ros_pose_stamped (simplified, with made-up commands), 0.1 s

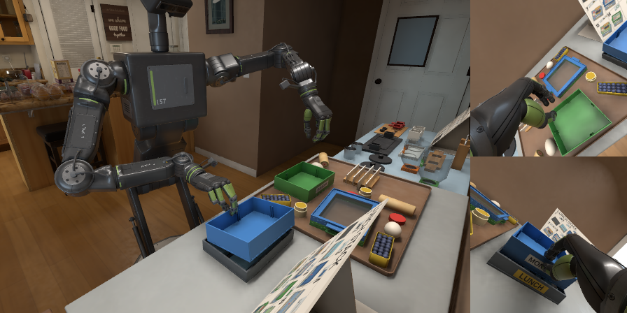R 470 -19 74, 64 5 -76, 75 17 64, 0, tips 16 41 124, 23 54 125, 9 54 125, -11 43 56, -22 42 51. L 446 355 217, -7 -1 -100, -100 0 7, 16, tips 15 -31 124, 24 -62 126, 6 -63 125, -10 -40 66, -21 -39 60. Base. Camera 964 -377 512, -73 55 -40, 60 80 0
right_pose: {position: {x: 0.4703, y: -0.0185, z: 0.0743}, orientation: {x: 0.599, y: 0.724, z: 0.240, w: 0.245}}
right_gripper: {position: 0.0000}
right_thumb: {thumb_x: 0.0159, thumb_y: 0.0410, thumb_z: 0.1236}
right_index: {index_x: 0.0235, index_y: 0.0544, index_z: 0.1253}
right_middle: {middle_x: 0.0093, middle_y: 0.0541, middle_z: 0.1253}
right_ring: {ring_x: -0.0105, ring_y: 0.0429, ring_z: 0.0558}
right_little: {little_x: -0.0221, little_y: 0.0417, little_z: 0.0510}
left_pose: {position: {x: 0.4463, y: 0.3554, z: 0.2169}, orientation: {x: 0.708, y: -0.705, z: -0.023, w: 0.027}}
left_gripper: {position: 0.0162}
left_thumb: {thumb_x: 0.0146, thumb_y: -0.0313, thumb_z: 0.1242}
left_index: {index_x: 0.0238, index_y: -0.0624, index_z: 0.1257}
left_middle: {middle_x: 0.0060, middle_y: -0.0626, middle_z: 0.1250}
left_ring: {ring_x: -0.0099, ring_y: -0.0400, ring_z: 0.0659}
left_little: {little_x: -0.0214, little_y: -0.0386, little_z: 0.0599}
base: {forward: 0.0000, left: 0.0000, turn_left: 0.000}

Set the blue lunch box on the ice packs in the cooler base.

right_pose: {position: {x: 0.4683, y: -0.0181, z: 0.0714}, orientation: {x: 0.602, y: 0.720, z: 0.255, w: 0.232}}
right_gripper: {position: 0.0003}
right_thumb: {thumb_x: 0.0185, thumb_y: 0.0609, thumb_z: 0.1150}
right_index: {index_x: 0.0215, index_y: 0.0430, index_z: 0.1206}
right_middle: {middle_x: 0.0049, middle_y: 0.0401, middle_z: 0.1170}
right_ring: {ring_x: -0.0108, ring_y: 0.0431, ring_z: 0.0554}
right_little: {little_x: -0.0215, little_y: 0.0413, little_z: 0.0514}
left_pose: {position: {x: 0.4459, y: 0.3556, z: 0.2168}, orientation: {x: 0.708, y: -0.705, z: -0.023, w: 0.027}}
left_gripper: {position: 0.0166}
left_thumb: {thumb_x: 0.0147, thumb_y: -0.0305, thumb_z: 0.1242}
left_index: {index_x: 0.0238, index_y: -0.0628, index_z: 0.1252}
left_middle: {middle_x: 0.0054, middle_y: -0.0632, middle_z: 0.1253}
left_ring: {ring_x: -0.0099, ring_y: -0.0399, ring_z: 0.0658}
left_little: {little_x: -0.0212, little_y: -0.0386, little_z: 0.0600}
base: {forward: 0.0002, left: -0.0002, turn_left: 0.000}
